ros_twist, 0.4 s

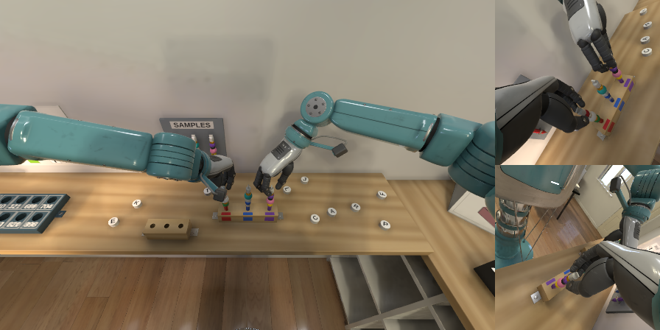R 456 -68 142, 0 0 -100, -44 90 0, 18, tips 15 31 124, 24 64 126, 6 64 125. L 451 66 141, 0 1 -100, -91 41 1, 18, tips 15 -30 124, 24 -64 125, 6 -63 125. Base. Head 0 45. Camera 135 0 548, 71 0 -71, 0 -100 0

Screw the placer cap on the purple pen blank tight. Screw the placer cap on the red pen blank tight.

right_twist: {linear: {x: 0.002, y: 0.004, z: 0.000}, angular: {x: 0.00, y: 0.00, z: 1.85}}
right_gripper: {position: 0.018}
right_thumb: {thumb_x: 0.000, thumb_y: 0.000, thumb_z: 0.000}
right_index: {index_x: 0.000, index_y: 0.000, index_z: 0.000}
right_middle: {middle_x: 0.000, middle_y: 0.000, middle_z: 0.000}
left_twist: {linear: {x: 0.001, y: -0.005, z: 0.002}, angular: {x: -0.02, y: -0.01, z: 1.85}}
left_gripper: {position: 0.018}
left_thumb: {thumb_x: 0.000, thumb_y: 0.000, thumb_z: 0.000}
left_index: {index_x: 0.000, index_y: 0.000, index_z: 0.000}
left_middle: {middle_x: 0.000, middle_y: 0.000, middle_z: 0.000}
cmd_vel: {linear: {x: 0.000, y: 0.000}, angular: {z: 0.000}}
head: {pan: 0.00, tilt: 0.00}
